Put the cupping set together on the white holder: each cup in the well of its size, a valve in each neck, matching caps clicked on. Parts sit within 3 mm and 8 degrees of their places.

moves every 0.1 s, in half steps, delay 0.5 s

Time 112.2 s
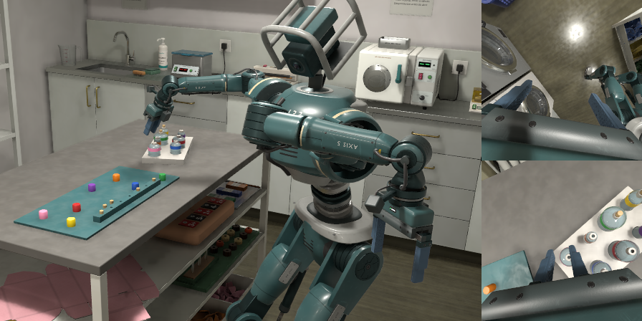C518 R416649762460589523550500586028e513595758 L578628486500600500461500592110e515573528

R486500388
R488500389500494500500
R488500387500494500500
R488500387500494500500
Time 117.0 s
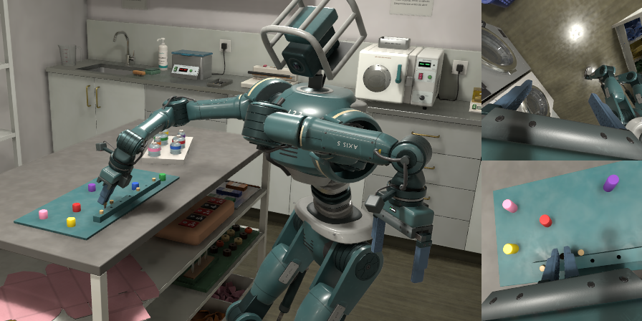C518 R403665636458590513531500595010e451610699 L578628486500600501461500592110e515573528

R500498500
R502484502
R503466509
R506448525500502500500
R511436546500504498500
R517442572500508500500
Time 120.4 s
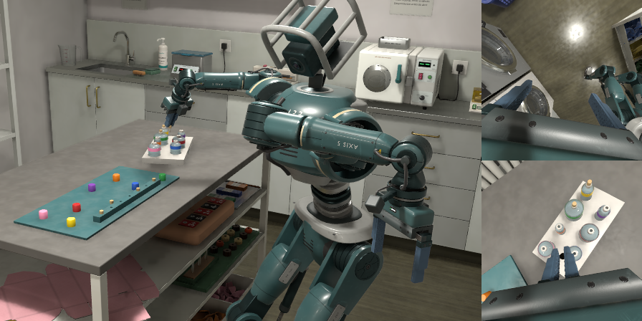C518 R435642774465588534571500571010e529595759 L578628486500600501461500592110e515573528

R512514551500504500500
R507518534500504500500
R505520519
R502516511
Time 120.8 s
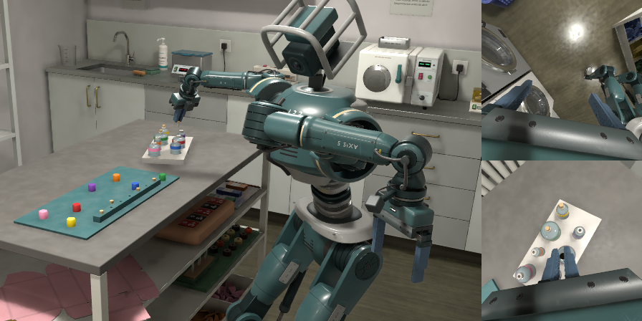C518 R440643797467587537576501565010e531596759 L578628486500600501461500592110e515573528

R502514502
R500508500
R500504500
R500502500e502510500
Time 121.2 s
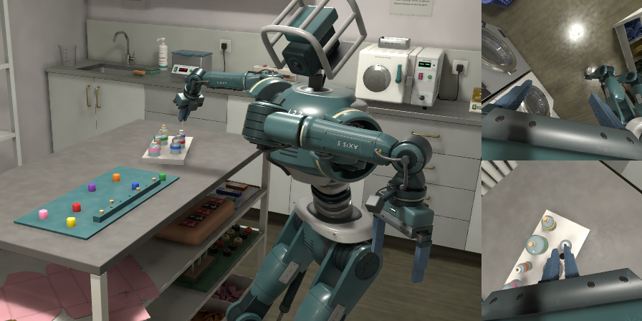C518 R443646808469587538578501562010e530596759 L578628486500600501461500592110e515573528

Re500510500
hold
hold
R492502511
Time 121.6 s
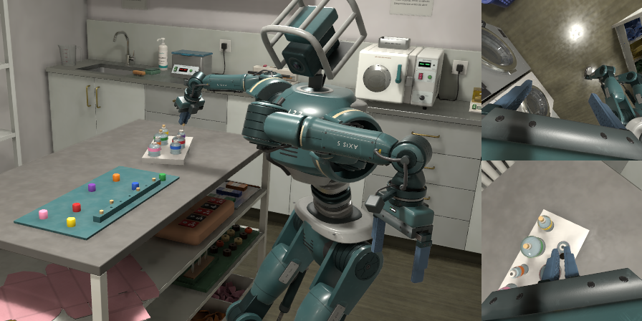C518 R443649809469587539579501562010e529596759 L578628486500600501461500592110e515573528

R485504520
R485506518
R490506513
R497510506
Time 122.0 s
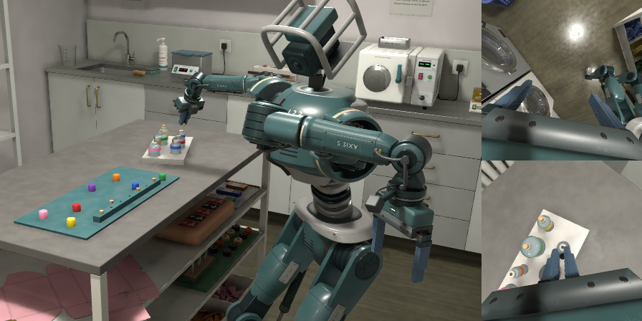C518 R443650809469587539579501562010e529598759 L578628486500600501461500592110e515573528

R500514502
R500518500
R498520500
R500516500
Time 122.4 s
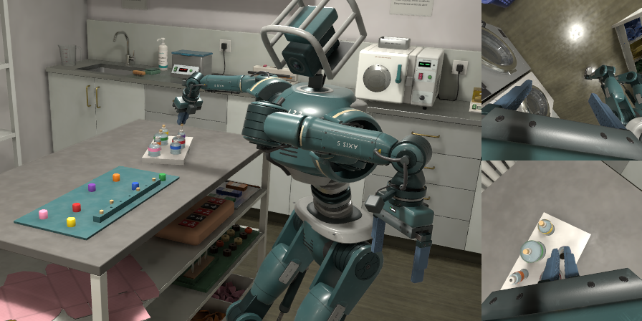C518 R441650812469587539579501562010e526598759 L578628486500600501461500592110e515573528

R500510500
hold
hold
hold
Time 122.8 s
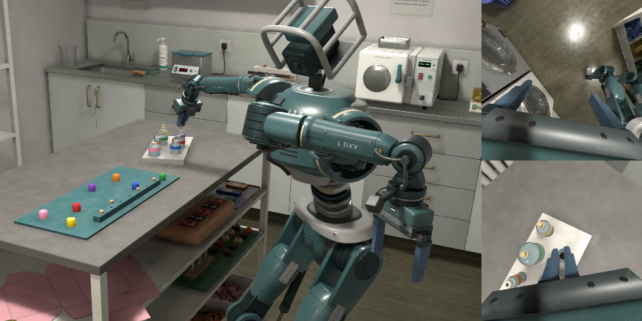C518 R441653813469587539579501562010e525598759 L578628486500600501461500592110e515573528

R500502500500500500518
hold
hold
hold
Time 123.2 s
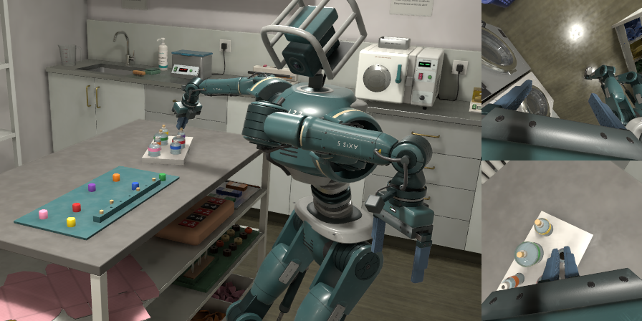C518 R441656813469587539579501562010e524598759 L578628486500600501461500592110e515573528

hold
hold
R499486494
R495472481500498500500
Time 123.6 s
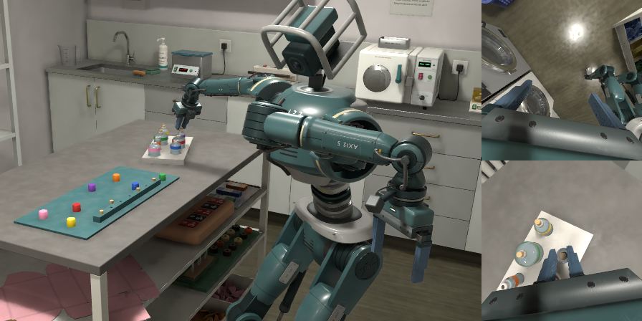C518 R441656813469587539579501562024e524598759 L578628486500600501461500592110e515573528

R490470452500496500500
R484474424500494500500e516496501
R479482405500490498500e512500500
R477488395500490498500
R476494389498490500500
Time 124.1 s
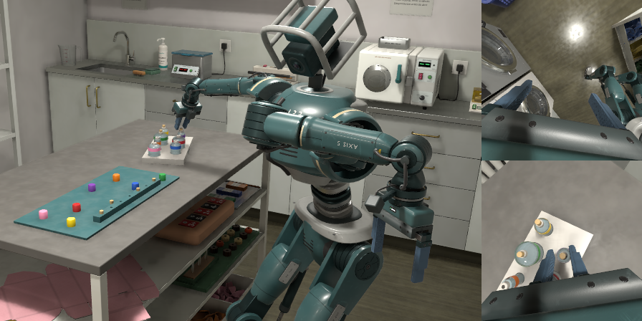C518 R440655813469587539579501562028e525598759 L578628486500600500461500592110e515573528

R474496388498490500500
R476500389498490498500
R474500388498490498500e478502500
R476500389498488500500e469510501
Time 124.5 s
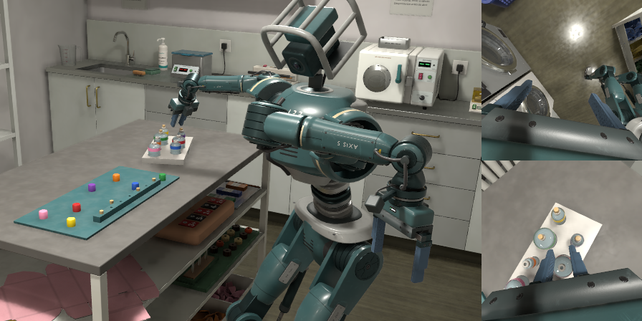C518 R438649798467587538576500565028e528597759 L578628486500600500461500592110e515573528

R476500389498488500500
R476500389498490500500
R476504389498490498500
R476500389498490498500
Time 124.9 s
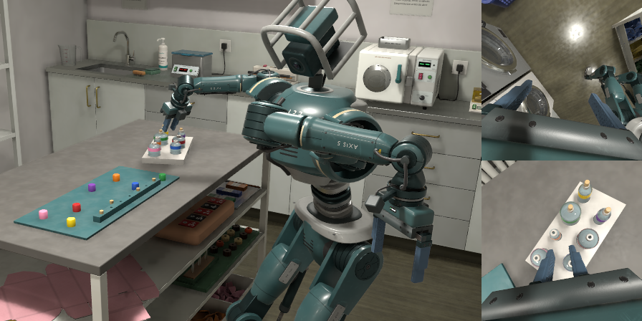C518 R433648774466587535571500571028e526595759 L578628486500600500461500592110e515573528

R476500389498490498500
R476500387498490500500
R476500387500488500500
R476500389500488500500
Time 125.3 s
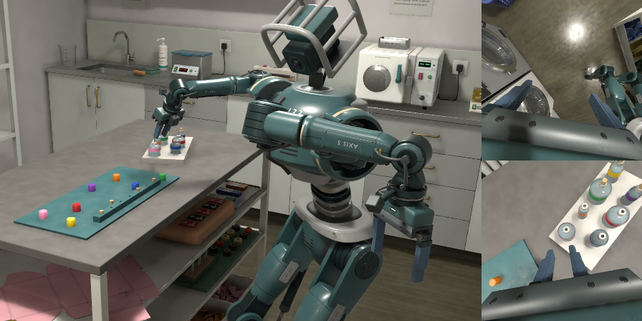C518 R428648750463588531565500576028e518596759 L578628486500600500461500592110e515572528

R476500389498490498500
R478500387498490498500
R478500387498490500500
R476500389498490500500
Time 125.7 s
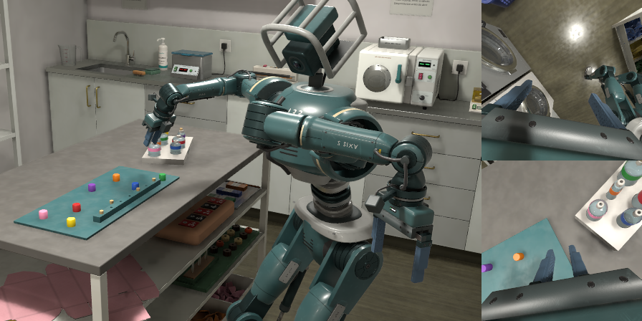C518 R423649726462588528559500581028e504596756 L578628486500600500461500592110e515572528

R476500389498490500500
R478502387498490500500
R478504387500490500500e429502424
R477508391500490498500
